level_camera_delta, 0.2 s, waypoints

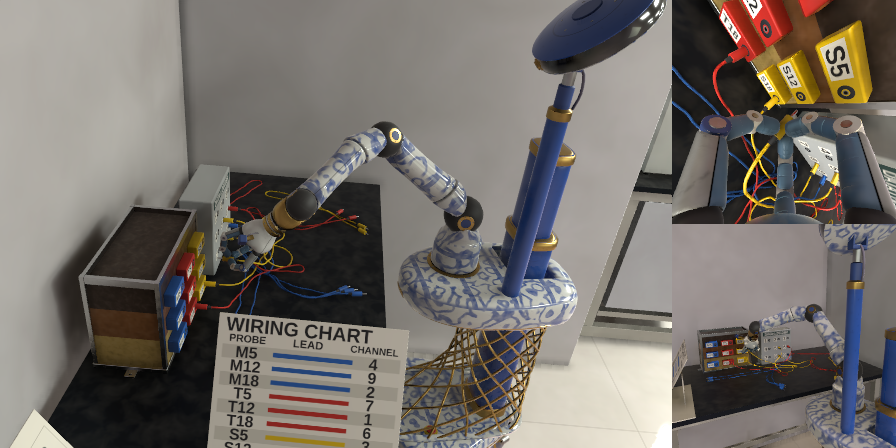R -211 851 1250, -72 70 4, -31 -37 87, 10, tips 0 -14 132, 9 5 130, -11 8 132. Base. Camera 990, 4 50 86, 100 -7 0

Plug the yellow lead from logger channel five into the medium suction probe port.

R478515498499499501490t500503499i499499500m502496498 B500500500
